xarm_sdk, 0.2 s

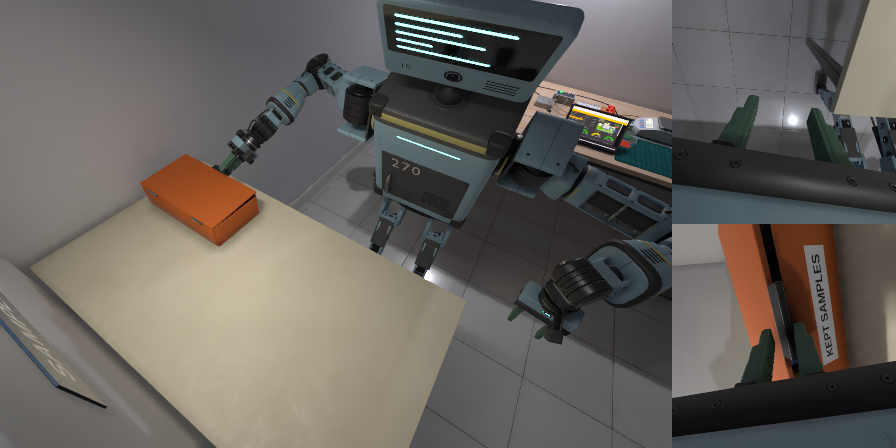R 292 -645 113, 80 -28 -53, -55 1 -84, 23. L 336 389 150, -6 2 -100, -18 -98 0, 54. Base. Camera 861 131 831, -59 -32 -74, -52 85 6
right.set_servo_cartesian([291.6, -645.4, 112.6, -122.2, -8.3, -104.1])
right.set_gripper_position(174)
left.set_servo_cartesian([336.3, 388.7, 150.4, -179.8, 3.8, -10.4])
left.set_gripper_position(419)
base.move(0.0, 0.0, 0.0)

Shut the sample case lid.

right.set_servo_cartesian([290.6, -645.0, 106.5, -121.4, -8.2, -104.1])
left.set_servo_cartesian([336.3, 389.1, 150.5, -179.8, 3.8, -10.4])
